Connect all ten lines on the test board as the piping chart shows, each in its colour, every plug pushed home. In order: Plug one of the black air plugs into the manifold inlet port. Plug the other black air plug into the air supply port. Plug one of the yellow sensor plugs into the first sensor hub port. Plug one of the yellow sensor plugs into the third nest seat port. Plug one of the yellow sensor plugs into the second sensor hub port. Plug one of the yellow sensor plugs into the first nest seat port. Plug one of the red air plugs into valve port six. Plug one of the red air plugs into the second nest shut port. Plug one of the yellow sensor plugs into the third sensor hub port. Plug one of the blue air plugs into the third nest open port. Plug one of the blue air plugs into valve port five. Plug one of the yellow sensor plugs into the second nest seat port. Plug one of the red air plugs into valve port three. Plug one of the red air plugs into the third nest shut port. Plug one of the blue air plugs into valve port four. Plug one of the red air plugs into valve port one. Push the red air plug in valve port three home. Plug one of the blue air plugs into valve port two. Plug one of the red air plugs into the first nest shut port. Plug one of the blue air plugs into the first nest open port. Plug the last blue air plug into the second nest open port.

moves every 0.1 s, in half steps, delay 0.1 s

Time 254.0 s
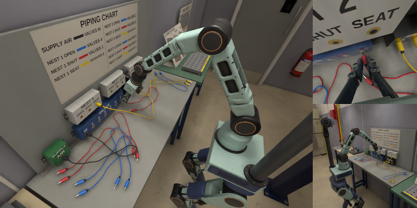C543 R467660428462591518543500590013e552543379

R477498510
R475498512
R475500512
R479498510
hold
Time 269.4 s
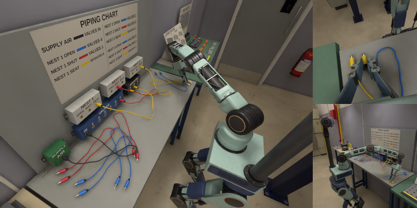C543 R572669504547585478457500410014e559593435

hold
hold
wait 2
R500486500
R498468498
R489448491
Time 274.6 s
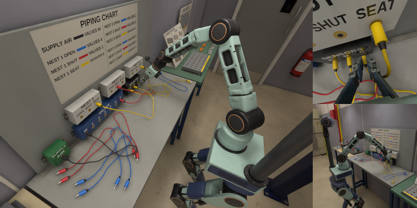C543 R488660476451584522542500591013e572548411

R475500512
R475500512
hold
R481498510
R483498508
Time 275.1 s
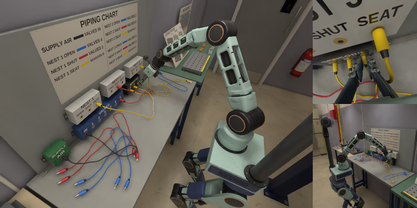C543 R486660477452585522542501591013e570550412

R491500505
R500500500
R504498498
R508498497
R508498497
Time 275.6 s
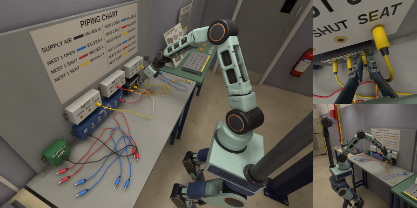C543 R486660477451584523542500591013e571549412

hold
R508498497500500498500
hold
hold
R508498497498500500511
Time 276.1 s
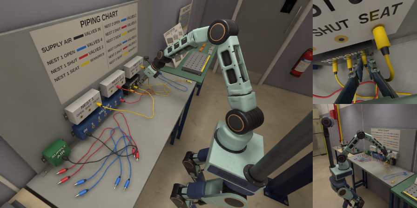C543 R486660477451584523542499591013e571549411

hold
hold
R502500500
R502500500
R508486497
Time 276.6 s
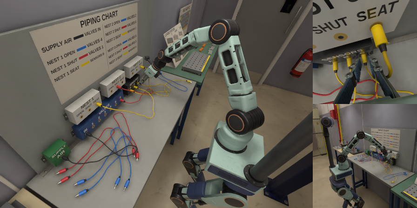C543 R488660477451584523542500591025e572548412

R517468494
R529444487500502500500
R542424482500504498500
R552410479500512498500
R560406482498522496500
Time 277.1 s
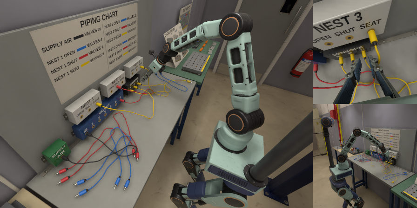C543 R496646473452584525545499589025e578541404

R568414500496532496500
R576426525495542493500
R581460560493546493500
R572498589495544493500
R564524608494542495500
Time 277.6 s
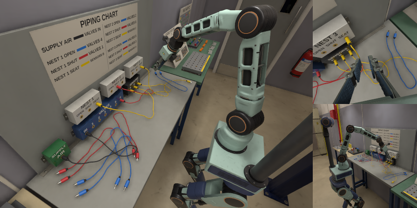C543 R516628480466587536573500569025e583532387

R554536610496538496500
R546546611496534496500
R534552608498530498500
R526556605498528498500
R515556600500524498500
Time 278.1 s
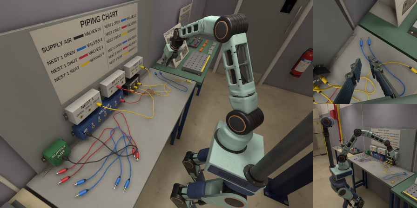C543 R528638507480590540590501543025e574543405

R500558588500518500500
R489556575500514500500
R481546554502508500500
R477536536
R478522520
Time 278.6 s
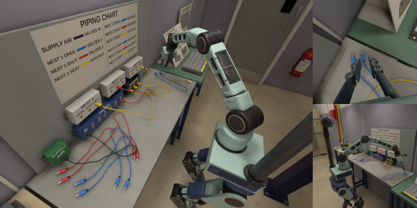C543 R527653530488591540596500528025e565563422

R483514510502500500500
R489506505
hold
hold
hold
R498520498500502500500
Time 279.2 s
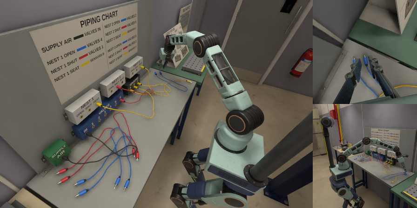C543 R525656533488590541596500528025e563568425

R498538498500504500500
R496544498500504500500
R498538498
R500534498500502500500
R500526500
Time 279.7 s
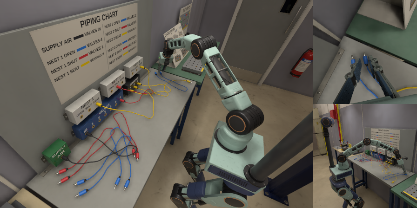C543 R524665532489590541597500526025e561571426

R500516500
R500510500
hold
hold
R500502500500500500476
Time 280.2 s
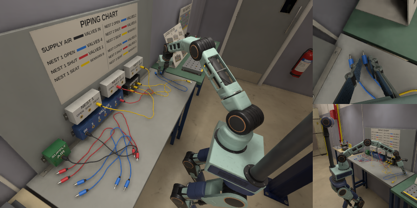C543 R524669532489590541597500525024e560573427

hold
hold
hold
hold
hold
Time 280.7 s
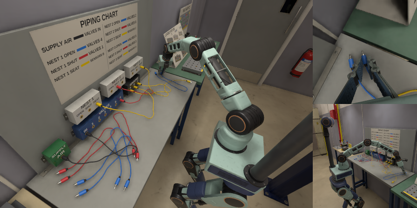C543 R524669532489590541597500525014e560573427

hold
hold
R502484500
R500466498
R497442486500498500500
R495426471500494500500
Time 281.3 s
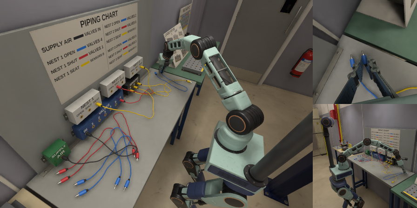C543 R524666532489590541597500525013e561571426

R491418445498486500500
R485416420498476500500
R481420406500470500500
R477426399498468500500
R474430395498466500500
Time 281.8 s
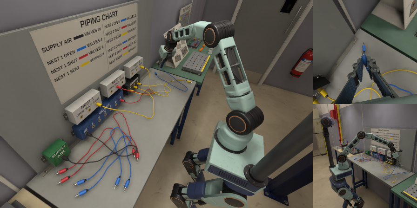C543 R520642512481590540590500544013e567551412

R472434393498464500500
R466438388498460498500
R464446390498460498500
R456454389498460500500
R450460391498462500500
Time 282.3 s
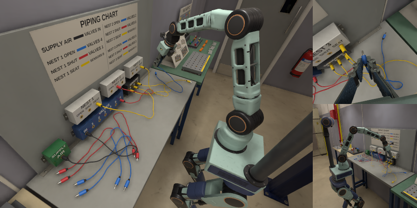C543 R512626486470590532572499570013e578535393

R441476398498464500500
R434494409498468500500
R433518439498474500500
R435534462498480500500
R449540487498488500500
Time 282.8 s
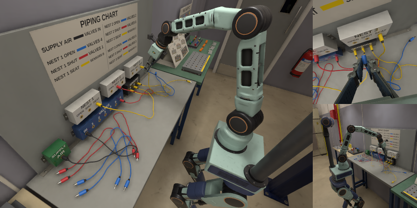C543 R496622461462590521547499588013e580532386

R462534500
R478526504
R486518505
hold
R498502502
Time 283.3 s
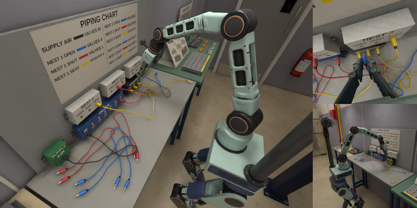C543 R487631460461590518542500591013e573536391

hold
hold
R494500501
R490500503
R487500505502500500500
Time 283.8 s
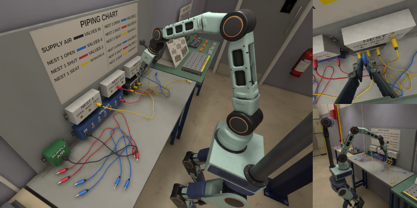C543 R486631460461590518542500591013e573536391

R489500505502500502500
R489500505
R489500505
R489500505
R487498505
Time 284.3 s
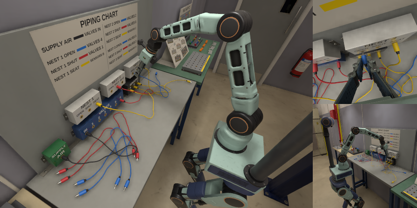C543 R483631461461590518542500591013e571538393

R483498506
R479498508
R477498510
R473498512
R473500512
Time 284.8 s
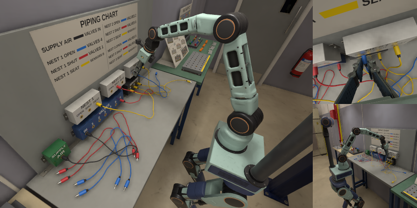C543 R480631463462591518542500591013e568540394

R479498508
hold
hold
R487498505
R498498500
R502498498
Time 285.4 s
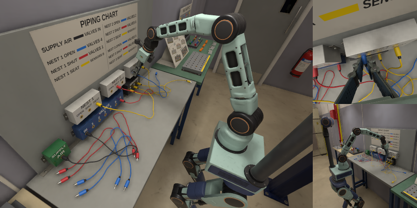C543 R480631463462591518542500591013e567540395

R506498497
hold
hold
R506498497498500498512
hold
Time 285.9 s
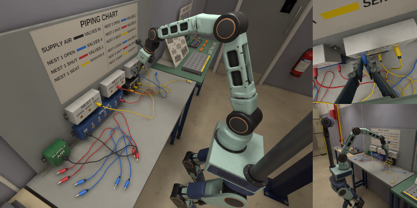C543 R480631463460590519542500591013e569539394

R504498498500500500500
hold
R500498500
R506486497
R515474493
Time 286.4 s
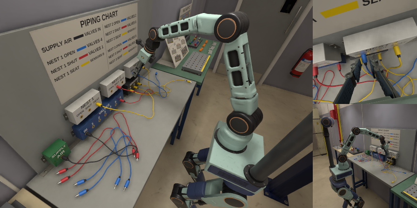C543 R481631462461590518542500591025e569539394

R535462491
R553456495500504500500
R571462513500516502500
R577476533500528502500
R577488559502538502500
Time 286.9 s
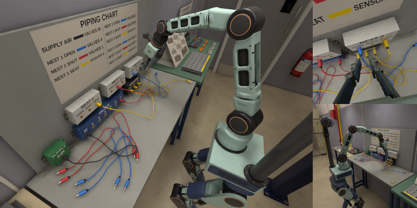C543 R492621462461590521547500588025e578533387

R575496579502546502500
R566508589502550502500
R557516596504552502500
R549524597506552503500
R543530600506552503500
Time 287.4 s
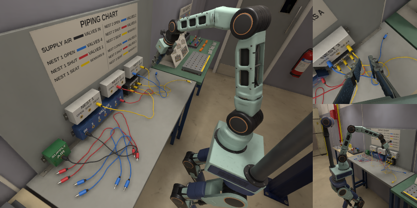C543 R512621483471588537580501560025e579533388

R535538602506554501500
R525546601506554501500
R513554594506548501500e433560554
R506562589506544501500
R497566578506538501500
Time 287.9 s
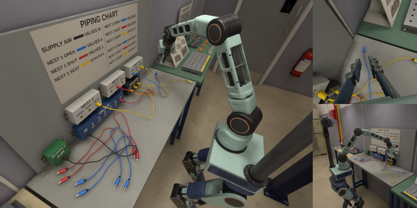C543 R520631508490586549598501519025e564545401

R484568563506532501500
R479564548504524500500
R477556536504516500500
R478546524
R479538514
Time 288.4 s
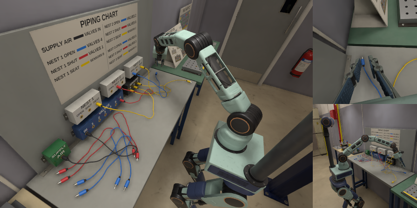C543 R518650527506585553599501487025e549566413

R487528509
R491520505500500500500
R494508503
hold
hold
